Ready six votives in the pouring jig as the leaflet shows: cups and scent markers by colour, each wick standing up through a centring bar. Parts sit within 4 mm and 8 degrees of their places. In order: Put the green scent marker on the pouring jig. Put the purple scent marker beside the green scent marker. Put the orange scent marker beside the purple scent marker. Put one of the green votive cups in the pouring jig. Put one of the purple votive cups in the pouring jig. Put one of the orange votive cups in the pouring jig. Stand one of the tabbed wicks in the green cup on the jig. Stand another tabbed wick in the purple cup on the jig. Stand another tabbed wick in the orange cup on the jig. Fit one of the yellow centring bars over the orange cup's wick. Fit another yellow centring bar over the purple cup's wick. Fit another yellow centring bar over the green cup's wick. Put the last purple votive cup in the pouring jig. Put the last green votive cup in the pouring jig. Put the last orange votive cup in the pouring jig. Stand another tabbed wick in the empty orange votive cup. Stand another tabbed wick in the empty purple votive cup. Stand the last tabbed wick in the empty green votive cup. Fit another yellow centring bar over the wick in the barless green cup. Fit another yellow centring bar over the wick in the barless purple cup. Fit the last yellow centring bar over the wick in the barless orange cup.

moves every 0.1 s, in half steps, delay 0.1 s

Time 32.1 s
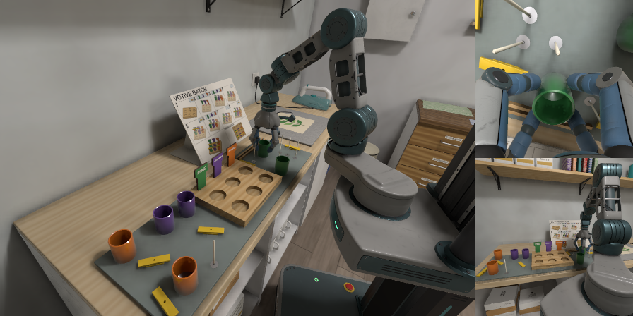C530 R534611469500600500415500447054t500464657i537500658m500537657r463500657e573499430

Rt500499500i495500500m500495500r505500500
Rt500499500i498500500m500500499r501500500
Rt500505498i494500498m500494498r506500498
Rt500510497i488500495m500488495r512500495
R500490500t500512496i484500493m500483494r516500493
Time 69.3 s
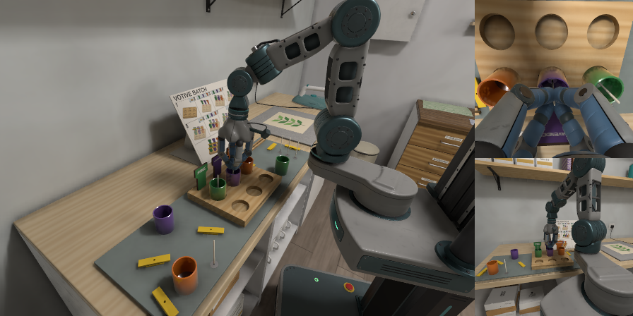C530 R501598409496600496402495479001t500491658i510500658m500511659r490500657e565495402

R502470502t500486499i514500499m500514498r486500499
R513454517t500490499i510500500m500510499r491500500
R534454544i504500500m500504499
R553468568500500498500
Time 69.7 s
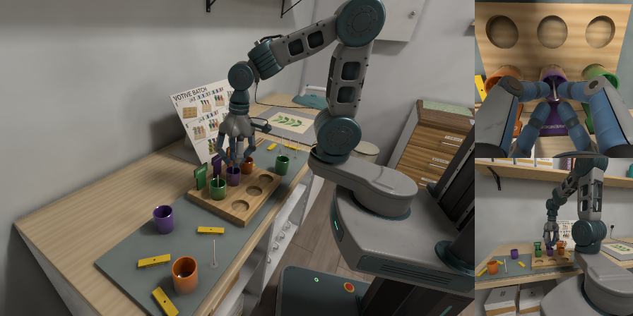C530 R502593411496600496402495479025t500478657i521500657m500522657r478500657e568495402

R566488583t500501500m500499500
R570500589
R572504591502500498500
R572504591
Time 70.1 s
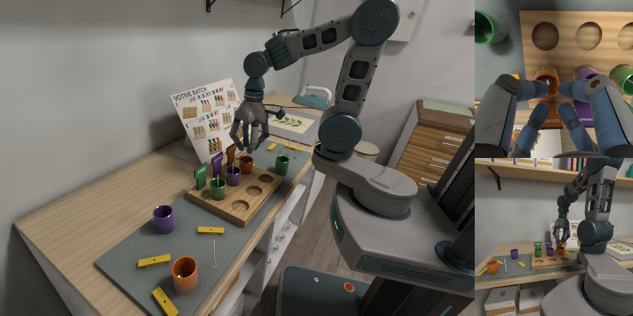C530 R515589427496600496402496479025t500478657i522500657m500522657r478500657e579495405

R570506589504500496500
R570504589
R570504589
R572504591502502498500
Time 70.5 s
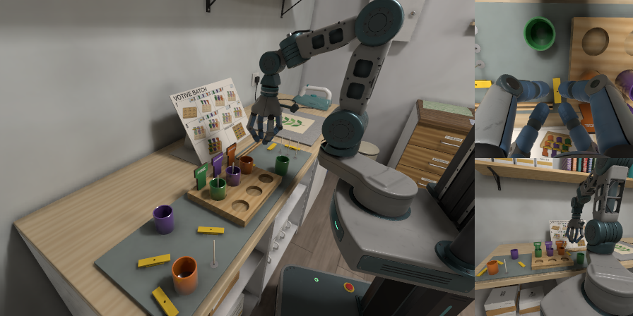C530 R530590446498600498402498478025t500478657i522500657m500522657r478500657e585495410

R572506591
R568506589504500498500
R566506585
R557510571502500498500
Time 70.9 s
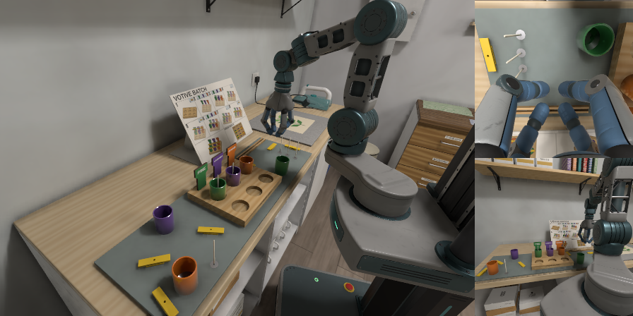C530 R545591465499600499402499479025t500478657i522500657m500522657r478500657e589495417

R538518548
R519518525
R506510508
hold
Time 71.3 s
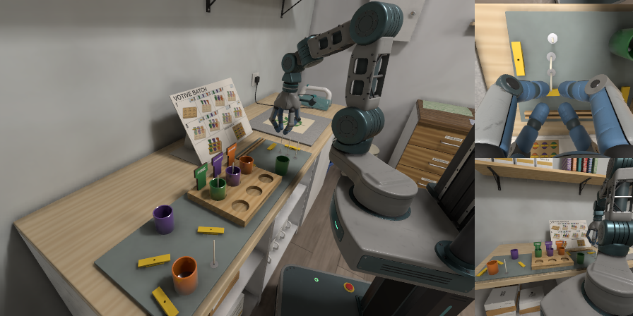C530 R554594476500600499402499479025t500478657i522500657m500522657r478500657e590495423

R500500500
hold
R500502500t500504500i495500500m500496500r504500500
R500514500
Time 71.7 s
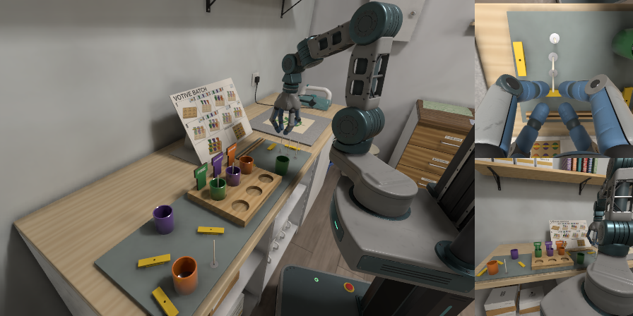C530 R554594476500600500402500479025t500478657i522500657m500522657r478500657e589495423

R500528500t500504500m500496500r504500500
R500534500t500505500i495500500m500496500r504500500
R500532500i495500500m500496500r504500500
R500522500502500500500t500505500i495500500m500496500r504500500
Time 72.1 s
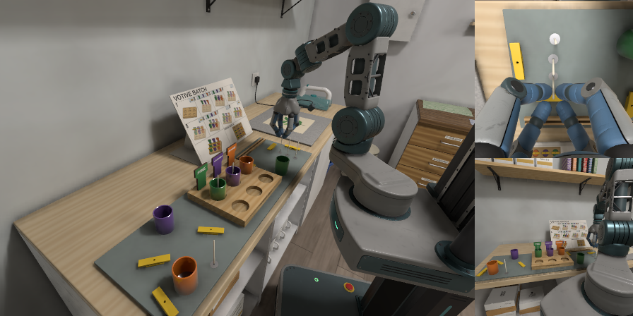C530 R554600476500600499402500479014t500484657i516500657m500517657r483500657e588496425

R500514500t500505500i495500500m500495500r505500500
R500506500t500505500i495500500m500495500r505500500
Rt500505500i495500500m500495500r505500500
Rt500506500i494500500m500495500r505500500
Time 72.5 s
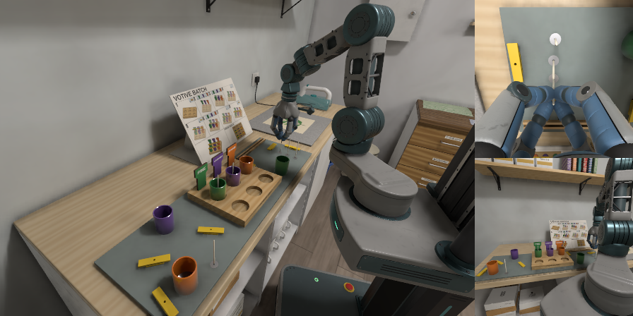C530 R554603476500600500402500479006t500488658i512500658m500513658r487500658e587496427

Ri494500499m500494499r506500499
Rm500493499r507500499
Rt500507496i490500495m500492496r508500496
Rt500511494i486500492m500487493r513500493
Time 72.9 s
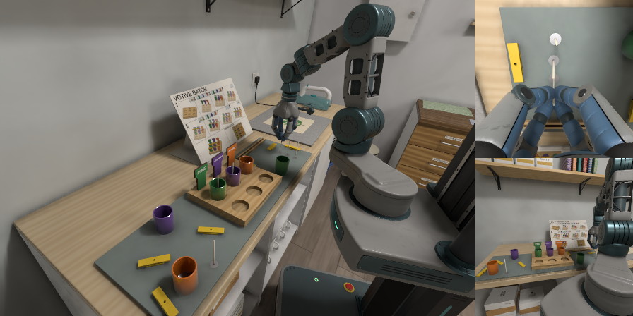C530 R554603476500600500402500479003t500490660i511500660m500511660r488500659e587496427

Rt500515492i478500488m500481489r518500489
Ri481500489r517500490
R498492496i482500490m500482489
R494476492m500482490
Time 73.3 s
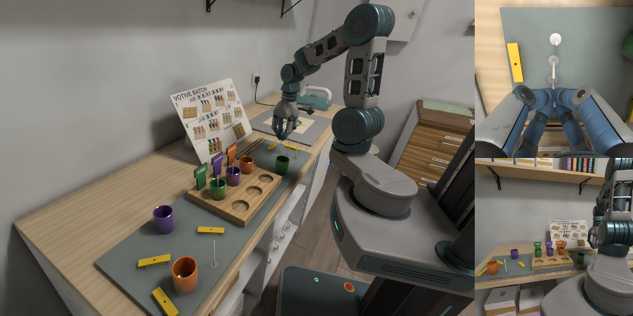C530 R554603476500600500402500479000t500493658i508500658m500510658r491500658e587496427

R481462477
R464456458
R449458440
R441462431e500496462
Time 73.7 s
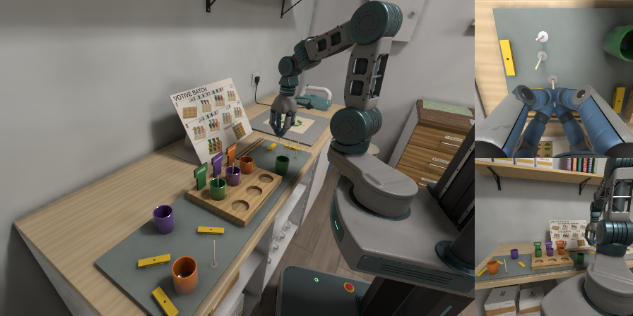C530 R549595470500600501402500479000t500493658i508500658m500510659r491500658e588495421

R439464427e498498466
R437464425e493500468
R437464423
R437464425
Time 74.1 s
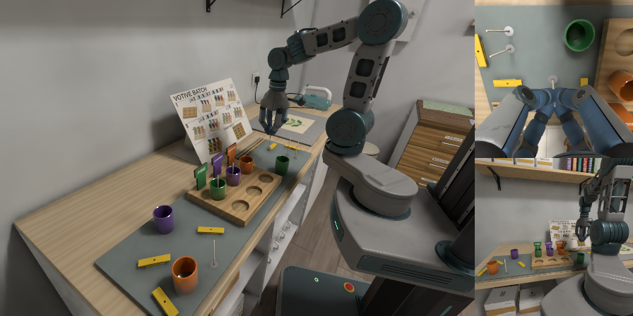C530 R536587454500600501402500479000t500493658i508500658m500510659r491500658e588495412

R437466425
R435470425t500511494i483501490m499481489r517501490
R435478425
R439486429i483501490m499481489r517501490
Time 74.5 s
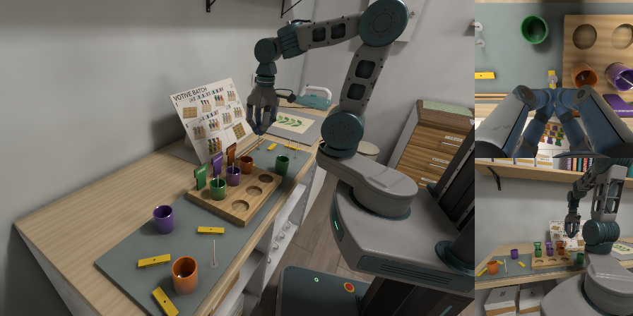C530 R523580439500600501402500479000t500493658i508500658m500510659r491500658e585495407

R451498442i483501490m499481489r517501490
R466510460i483502490m499481489r517502490
R483514479i483502490m499481489r517502490
R494510492i483502490m499481489r517502490
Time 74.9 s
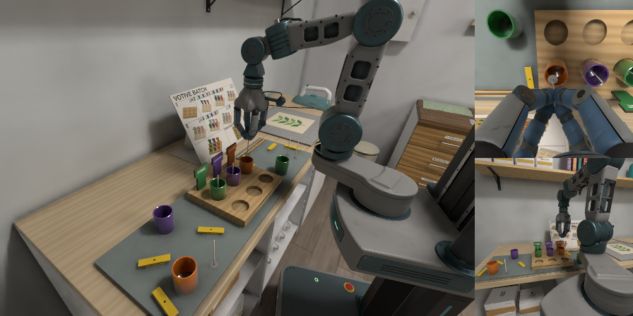C530 R513580428500600501402500479000t500493658i508500658m500510659r491500658e579495404

Ri483502490m499481489r517502490
Ri483502490m498481489r517502490
Ri483502490m498481489r517502490
R500502500i483502490m498481489r517502490
R500518500498500500500i483502490m498481489r517502490
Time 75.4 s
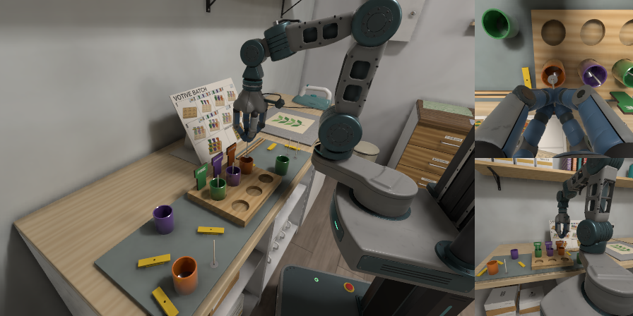C530 R513581427500600500402500479000t500493658i508500658m500510659r491500658e578495404

R502536502496500500500i483502490m498481488r517502490
R504552504494500502500t499511494i483502490m498481488r517502490
R502558502494500504500t499511494i483502490m498481488r517502490
R502548500t499511494i483502490m498481489r516502490
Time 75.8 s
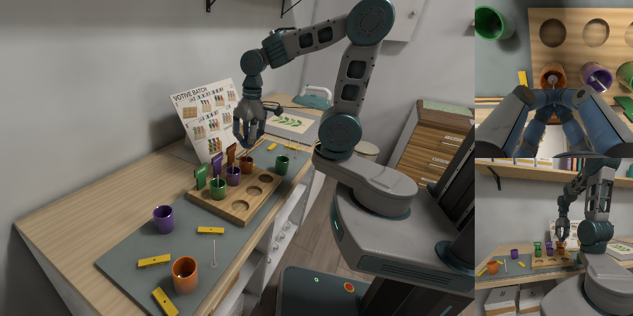C530 R513590428499600497402499479000t500493658i508500658m500510658r491500658e576495406

R502534500t499511494i483502490m498481489r516502490
R502526500t499511494i483502490m498481489r516502490
R500522500t499511494i483502490m498481489r516502491
R498514500t499511494i483502490m498481489r516502491
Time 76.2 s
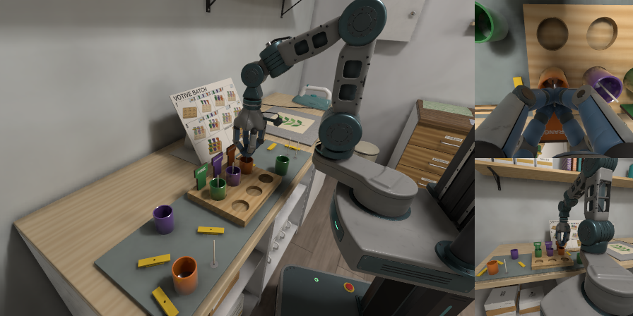C530 R514596428499600496402498479000t500493658i508500658m500510658r491500658e573495408

R500504500t499511494i483502490m498481489r516502491
Rt499511494i483503490m498481488r517502490
Rt499511494i483503490m498481488r517503490
Rt499511494i483503490m498481488r517503490
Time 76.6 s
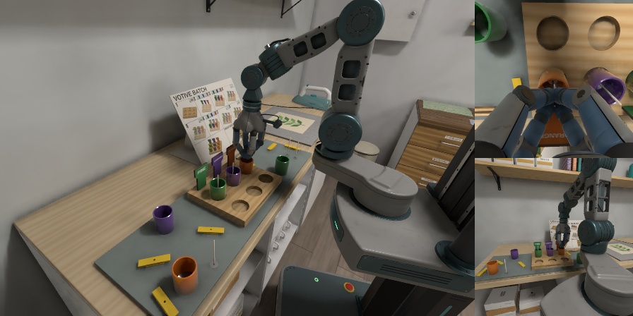C530 R513598428498600496402498479000t500493658i508500658m500510658r491500658e572495408

Rt500505497i491501496m499490495r509501496
R500502500t500501500i499500500m500500501r499500500
Rt500498500i502500500m500502500r498500500
Rt500496499i504500499m500504499r496500499
R500490500t500489499i510500498m500510498r490500499
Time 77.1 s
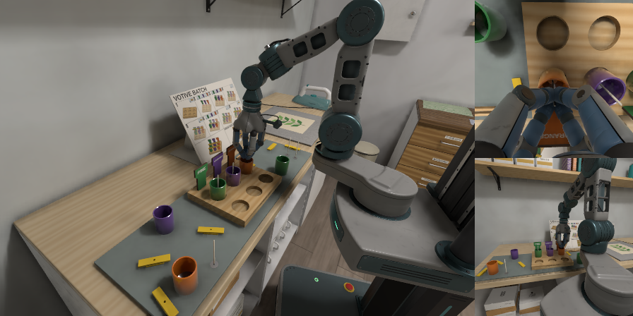C530 R513598428498600496402498479000t500492659i509500659m500511659r489500658e572495408

R500470500t500488499i511500499m500510499r490500500
R500454500t500493500i507500499m500505500r494500500
R500450500r499500500
R500464500t500501500
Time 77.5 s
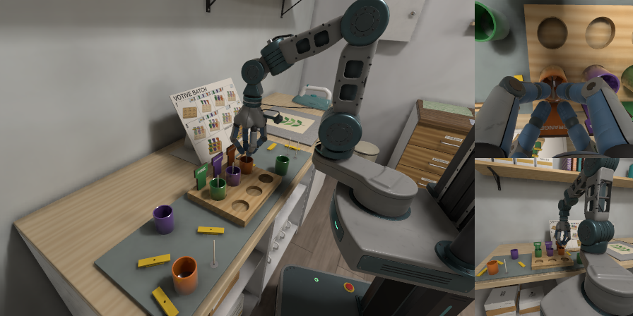C530 R513593428498600496402497479021t500480657i519500658m500520658r481500658e574495407

R500482500i499500500
hold
hold
hold
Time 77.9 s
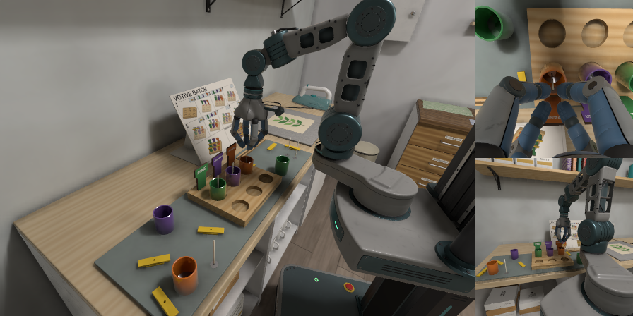C530 R513588428498600496402498479019t500481658i519500657m500519658r481500657e577495406

R501502516500488502500t500505500i495500500m500494500r505500500
R503502532500474504500
R502502538500466506500t500505500i495500500m500494499r505500500
R502502536500462508500t500505500i495500500m500494499r505500500
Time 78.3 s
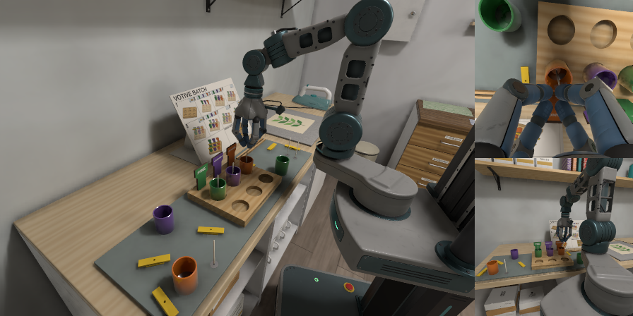C530 R514588431497600496405496470012t500485658i515500658m500516658r484500657e576495408

R503502532500462508500t500505500i495500500m500494500r505500500
R505502532500462508500t500505500i495500500m500495500r505500500
R503502528500462508500t500506499i494500499m500494499r506500499
R503502528500462508500t500503498i496500498m500496498r504500498
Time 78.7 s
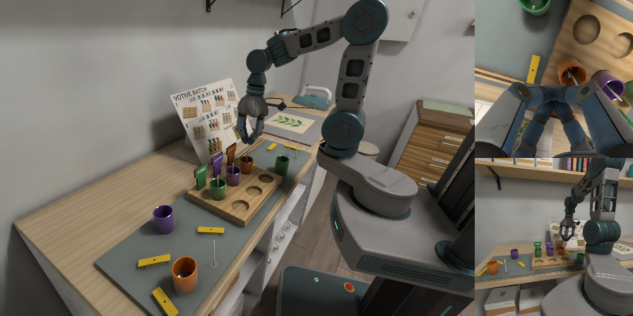C530 R514589438493600494417491445004t500489659i512500659m500511659r488500658e577495412

R503504526500462506500t500506497i492500496m500492496r508500496
R503508524500462506500t500506497i492500496m500491496r508500496
R501512522500462508500
R503516520500462508500
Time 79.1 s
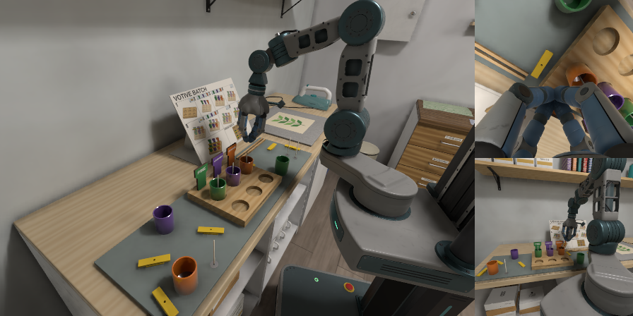C530 R515590444490599491438487422002t500490658i511500659m500510659r489500658e577495416

R503520514498462508500m500492496
R500522510500462508500
R500524506500462508500
R500526504500462508500m500493496
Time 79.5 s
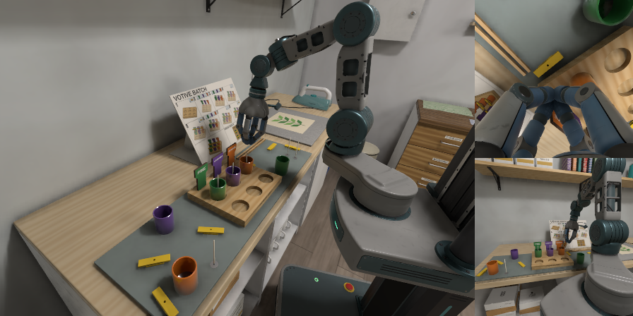C530 R515594447488598487463484408002t500490658i511500659m500510659r489500659e576496421

R502526502500464506500t500505497r507500496
R500526502500462506500i493500496
R500528500500462508500
R500530502500462508500
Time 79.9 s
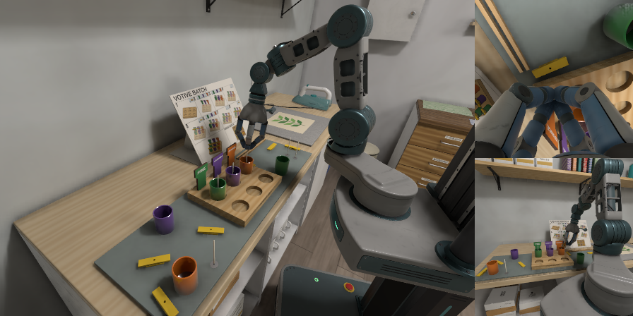C530 R515600447487598483491482402002t500490658i511500658m500510658r489500658e574498425

R502532500500462508500
R500534500500464508500r506500497
R500536500500466506500
R500534500500472506500t500504498i494500497
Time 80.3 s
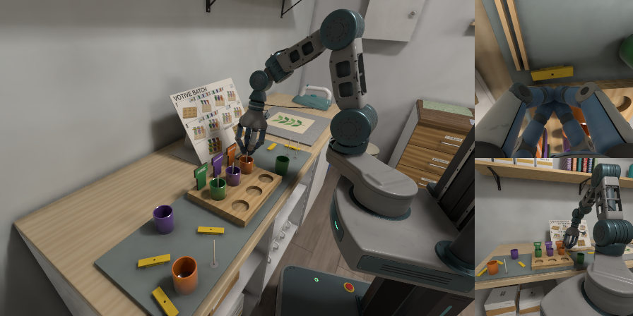C530 R515607447487597479518482403002t500490658i511500658m500510658r489500658e572500430

R500522500500484504500
R502506500500494502500
Rm500494497
hold
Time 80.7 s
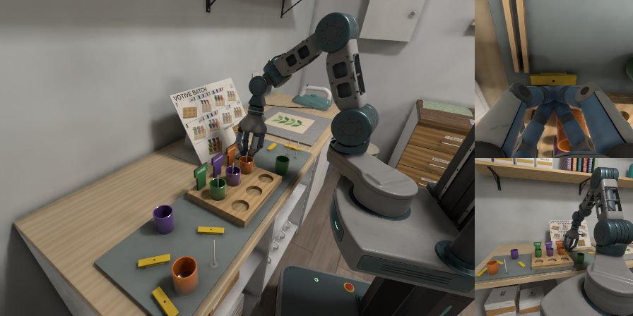C530 R515611447487597478529482406002t500490658i511500658m500510658r489500658e569502433

hold
R500512500
R500524500
R498530500
R500526502r505500497
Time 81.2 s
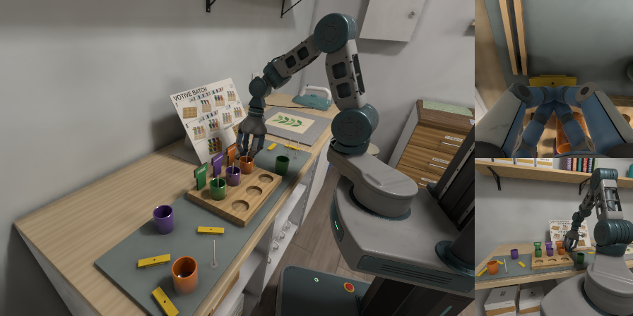C530 R515613447487597478529482406002t500490658i511500658m500511658r489500658e568502433

R506518504t500504498
R512510509i495500497
R516508511t500507496i490500494m500489493r511500494
R517508513t500508496i489500494m500487493r512500494
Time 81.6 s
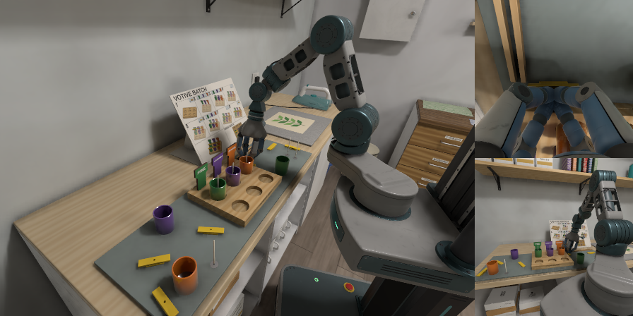C530 R515616447487597478529482406002t500490658i510500658m500511658r488500658e567503435

R519508515t500506497i491500496m500490495r510500495
R521508515
R521508515
R519506513i491500496
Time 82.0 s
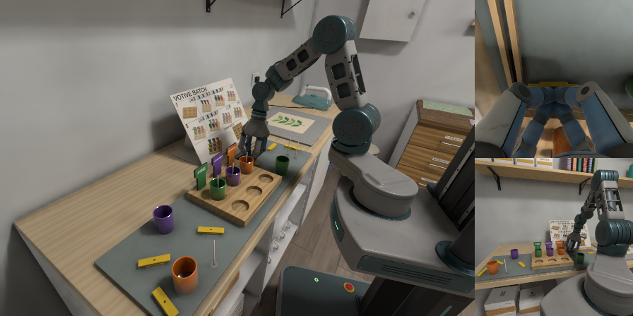C530 R519616450487597478529483406001t500490657i510500657m500510658r489500658e569503436

R516496511t500507497
R510486506i490500496m500489495r511500495
R502486502t500508497i489500495
Rt500509496i487500494m500487494r513500494
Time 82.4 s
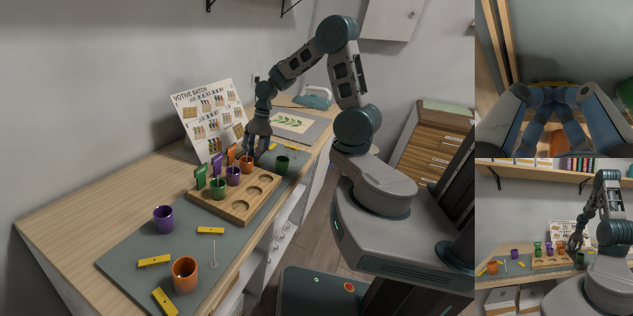C530 R522615452487597478529482406001t500490658i511500658m500510658r489500658e572503436

Rt500510495i486500493m500486492r514500493
R500500500i485500492m500485492r515500492
Rt500511494i484500491m500484491r516500491
R500498500506500496500t500508496i488500493m500488493r512500493
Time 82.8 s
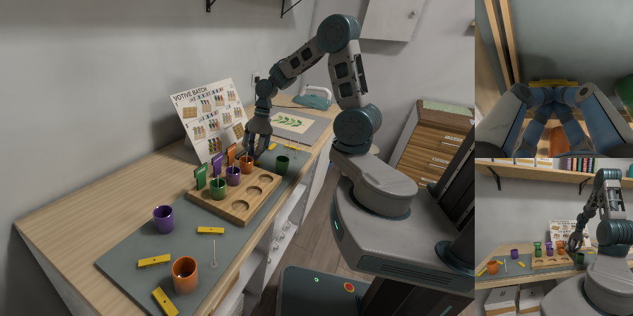C530 R522614452487597478529482406000t500490658i510500658m500510658r489500658e572502436

R498494498519502489500t500494498i503500497m500503497r497500497
R498492496529502483500t500481500i521500499m500521499r480500499
R498490496531502481500t500474500i522500499m500522499r474500500
R498492500525500485500i522500501m500523501r478500501
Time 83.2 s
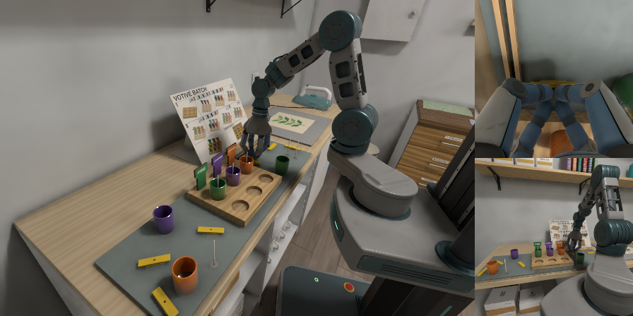C530 R522613452495600492527493404021t500480657i520500657m500519657r480500657e571501430

R498496500514500493500m500513500
Rr496500500
hold
hold
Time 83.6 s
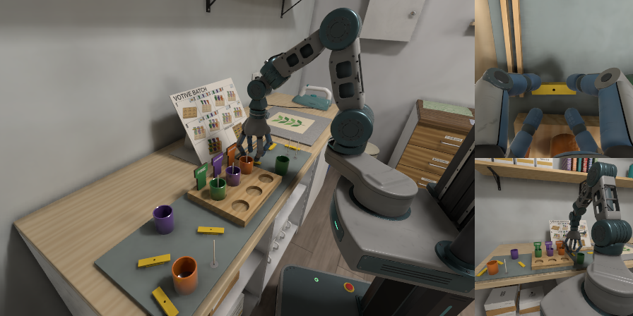C530 R522612453500600500526500404054t500464658i536500658m500536657r464500658e569500426

R500510498t500506500i494500500m500495500r505500500
R502522500i494500500m500495500
R502526500t500506500r505500500
R500524500t500506500i494500500m500495500r505500500
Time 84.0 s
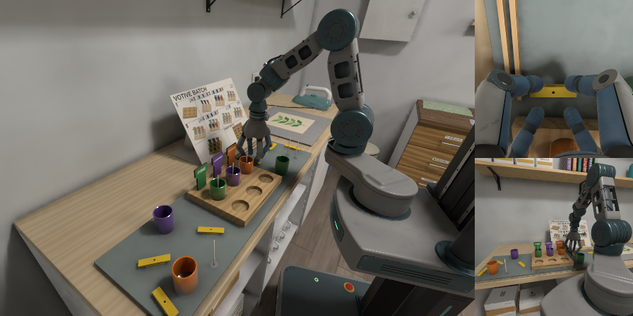C530 R522615452500600500527500404045t500469658i532500658m500533657r468500658e568500426

R500518500500500500500t500506500i494500500m500495500r505500500
R500512500t500506500i494500500m500495500r505500500
Rt500506500i494500500m500495500r505500500
Rt500506500i494500500m500495500r505500500
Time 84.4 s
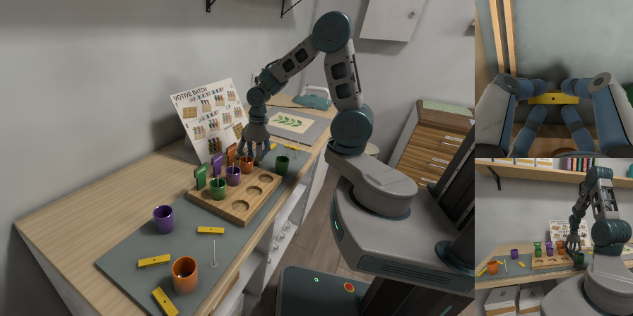C530 R522619452500600500527500404033t500476658i526500658m500527657r473500658e565501428

Rt500506500i494500500m500495500r505500500
Rt500500499i494500499m500499500r500500499
Rt500505497i494500497m500495497r506500497
Rt500508495i489500494m500489494r513500494
Rt500511495i485500492m500484492r518500492
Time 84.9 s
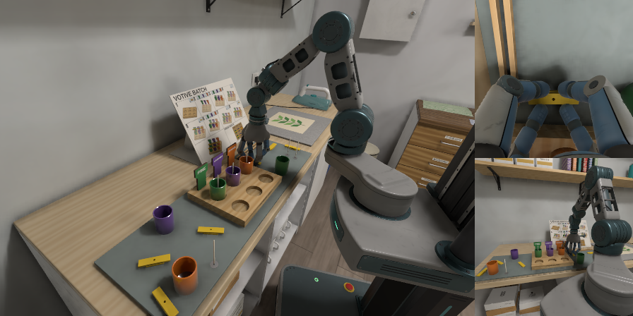C530 R522619452500600500527500404026t500479657i521500658m500525657r475500657e565501427

Rt500508497i489500494m500488495r514500494
Rt500502499i496500498m500496499r505500498
Rt500503499i496500498m500496499r505500498
Rt500504499i494500498m500494498r507500498
Rt500505498i493500497m500493497r508500497
Ri492500496m500492497r509500496
R500494500t500506497i491500495m500491496r510500495
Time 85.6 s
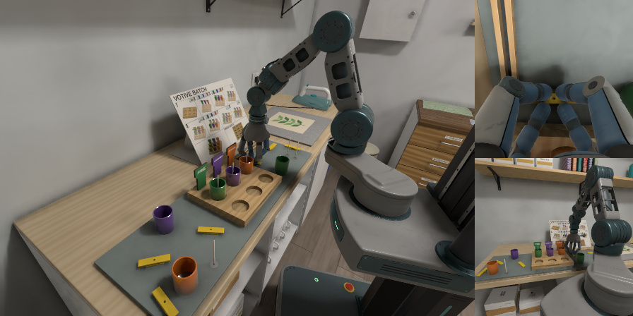C530 R522618452500600500527500404018t500483656i517500656m500520655r480500656e566501427

R500476500t500507497i490500495m500490496r511500495
R500450500500508500500
R500428500500522500500
R500422500500540500500
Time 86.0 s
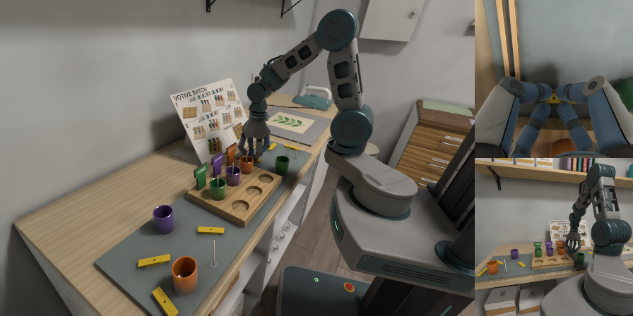C530 R522613452500600500525500403018t500483656i517500655m500520656r480500656e569500426

R500428498500554498500
R498438494498562498500e525492483
R495446488498564498500
R493456482500564500500
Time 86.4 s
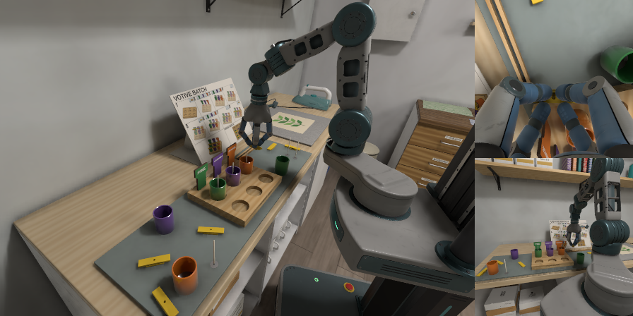C530 R522598452500600500489500401018t500483656i517500655m500520656r480500656e576496420

R489464471500562500500
R488472463498564500500
R486476459498564498500
R484482457500564498500
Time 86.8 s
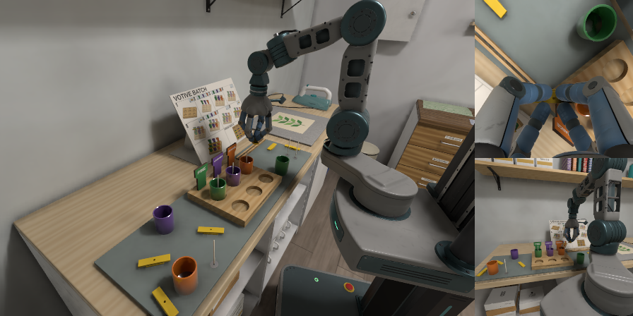C530 R520590446499600500446500416018t500483656i517500655m500520656r480500656e578495415

R482486453500562500500
R482490449500562500500
R483494443498564500500
R482502445500556500500
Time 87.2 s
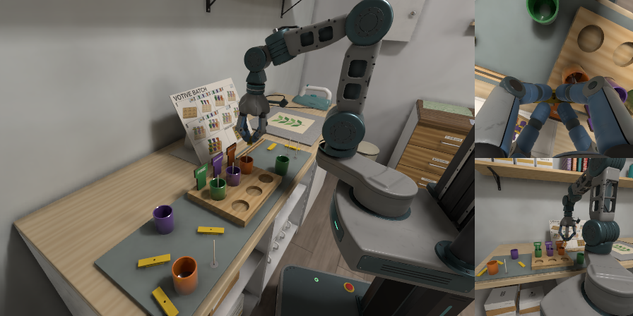C530 R516586437500600500414500448018t500483656i517500655m500520656r480500656e578495410

R486512457500542500500
R491514476498526500500
R496508490
hold
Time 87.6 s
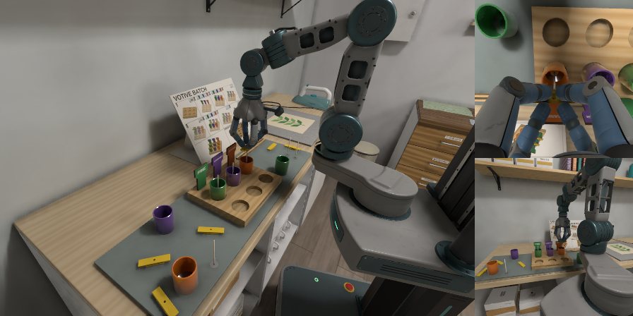C530 R513588428500600500402500478018t500483656i517500655m500520656r480500656e576495406

hold
hold
R500514502
R500526502502498500500
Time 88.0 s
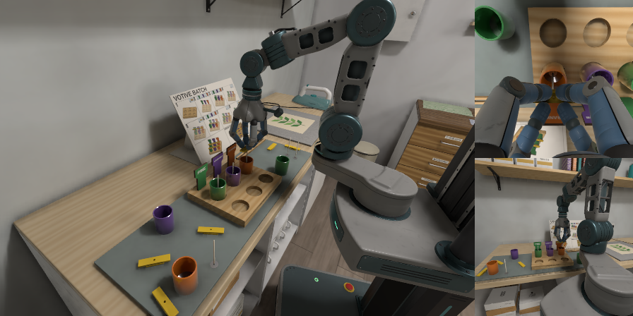C530 R513588427500600500402500479018t500483656i517500655m500520656r480500656e576495406

R500534500
R500532498
R500532500
R500528500
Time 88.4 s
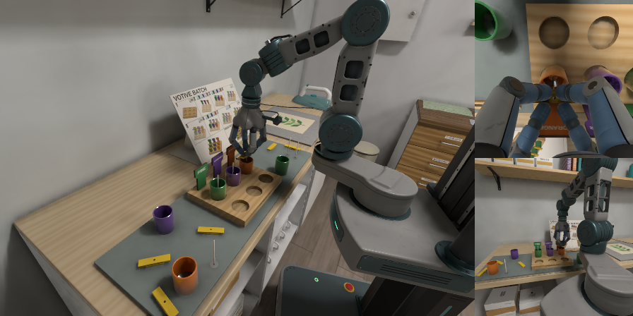C530 R513595427500600500402500478018t500483656i517500655m500520656r480500656e573495406

R500524500
R500516500
R500508500
hold
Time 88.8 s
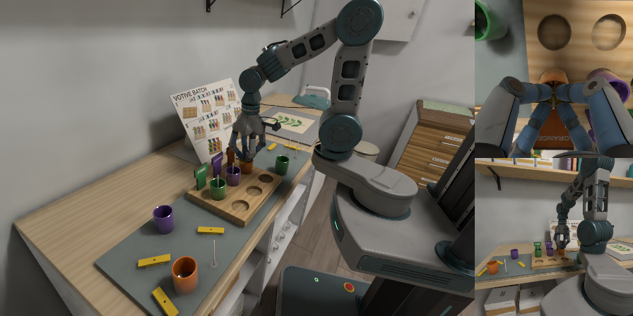C530 R513600428500600500402500478018t500483656i517500655m500520656r480500656e570495407

hold
R500502500t500506497m500490495
Rt500500498i497500497m500496497r504500497
Rt500489501i510500501m500508500r493500500
R500498500t500483501i519500502m500516501r484500501
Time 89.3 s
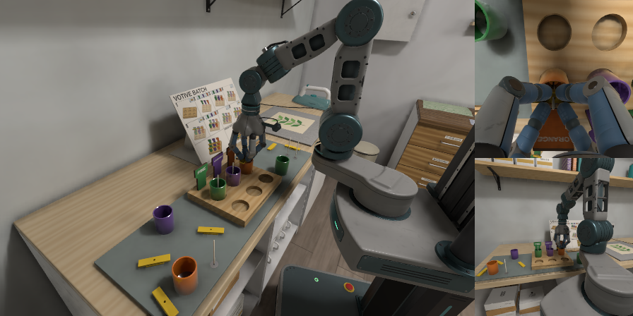C530 R513600428500600501402500478018t500483655i517500655m500520655r480500656e570495407

R500482500t500482502i520500502m500517502r483500502
R502464504t500489501i513500502m500511502
R511448521
R522444541
